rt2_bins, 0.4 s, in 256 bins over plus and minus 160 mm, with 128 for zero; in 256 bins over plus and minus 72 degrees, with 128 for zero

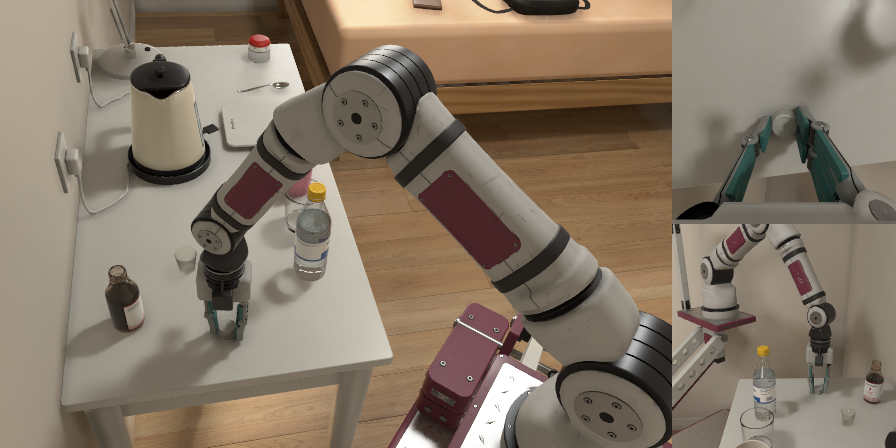R 268 -550 24, 0 0 -100, -57 82 0, 31. Camera 753 -117 917, -64 -33 -70, -53 84 9

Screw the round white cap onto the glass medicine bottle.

0 128 127 131 128 128 129 255
